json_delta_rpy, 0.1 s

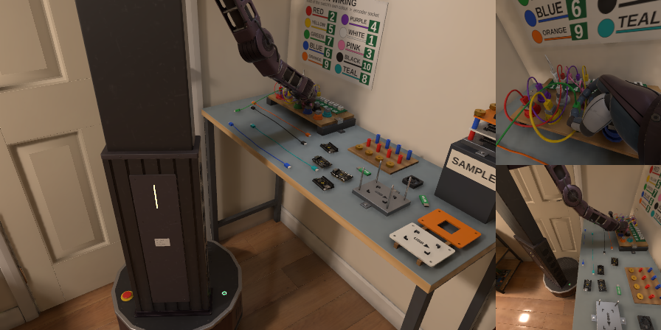R 346 -493 882, 66 34 -66, 48 -88 2, 3, tips 17 28 91, 15 49 92, 6 38 53, -9 36 47, -18 35 43. Base. Camera -1058 -228 1446, 85 -4 -53, -4 -100 1

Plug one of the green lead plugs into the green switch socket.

{"arm": {"position": {"x": 0.2, "y": 0.2, "z": -0.6}, "rotation": {"roll": -0.1, "pitch": 0.5, "yaw": 0.4}, "grip": 0.00}}
